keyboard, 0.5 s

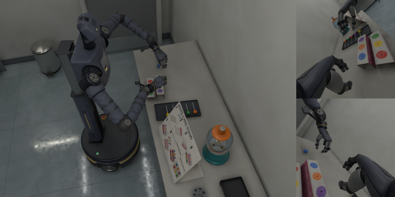R 16 1527 1377, 38 82 43, 55 -57 61, 40, tips 15 20 124, 24 74 126, 7 74 125, -10 40 66, -21 39 59. L 23 1580 1617, 21 98 -6, -52 16 84, 36, tips 15 -23 124, 23 -73 125, 6 -74 125, -10 -40 66, -21 -39 59. Base. Camera 2453, -4 78 63, 100 6 0

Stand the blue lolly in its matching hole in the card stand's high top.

R> x1 L> a13 f5 w40 i9 q18 l1 z5 index 0 1 0 middle 0 0 -1 little 1 0 1
